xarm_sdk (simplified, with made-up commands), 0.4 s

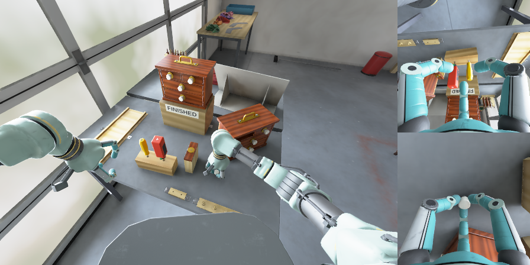R 488 -121 803, 0 0 -100, 96 28 0, 17, tips 0 -15 145, 15 9 146, -15 8 146. L 405 267 1049, 28 -14 -95, -1 99 -15, 43, tips 0 30 133, 25 -15 132, -25 -15 133. Base. Head -4 47. Camera 105 -4 1509, 68 -5 -73, -7 -100 0
right.set_servo_cartesian([488.1, -120.5, 803.1, 180.0, 0.1, 106.3])
right.set_gripper_position(101)
right.move_thumb(0.0, -15.5, 145.3)
right.move_index(14.8, 9.2, 145.9)
right.move_middle(-14.6, 7.9, 145.5)
left.set_servo_cartesian([404.9, 266.8, 1048.9, -171.0, 15.9, -177.0])
left.set_gripper_position(257)
left.move_thumb(0.0, 29.7, 132.8)
left.move_index(25.3, -14.9, 132.2)
left.move_middle(-25.4, -14.7, 132.6)
base.move(0.0, 0.0, 0.0)
head.move(-4.0, 47.0)

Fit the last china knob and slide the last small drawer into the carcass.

right.set_servo_cartesian([493.0, -112.9, 857.3, 180.0, 0.2, 122.8])
right.set_gripper_position(119)
right.move_thumb(0.0, 10.5, 128.3)
right.move_index(-18.3, -10.8, 117.0)
right.move_middle(19.3, -10.3, 117.5)
left.set_servo_cartesian([404.8, 266.9, 1048.9, -170.9, 15.9, -177.0])
left.set_gripper_position(254)
left.move_thumb(0.0, 29.6, 132.8)
left.move_index(25.4, -14.9, 132.1)
left.move_middle(-25.7, -14.3, 132.5)
base.move(0.0, 0.1, 0.0)
head.move(-4.1, 47.0)
